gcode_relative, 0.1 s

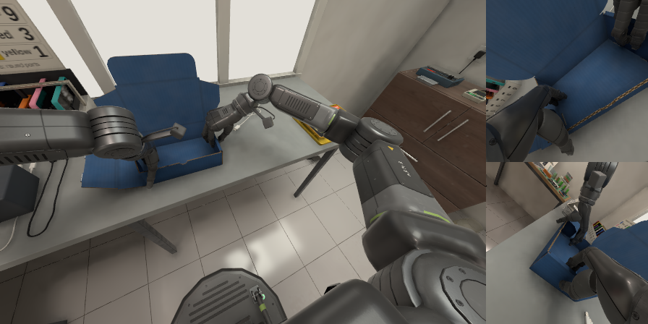R 568 -138 44, 13 21 -97, -3 98 21, 4, tips 15 36 124, 26 55 126, 7 56 125, -10 41 57, -22 42 51. L 524 58 27, -17 4 -98, -99 -1 17, 95, tips -3 4 120, 21 -103 125, 4 -109 125, -10 -99 123, -28 -103 103. Base. Head -24 40. Camera 185 -35 446, 53 -31 -79, -40 -91 9

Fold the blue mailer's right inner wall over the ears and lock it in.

T1 G91 G1 X-0.7 Y-0.6 Z0.0 A-0.1 B0.0 C-0.1 S0.0
T2 G91 G1 X0.1 Y-1.0 Z0.0 A0.0 B0.0 C0.0 S92.0
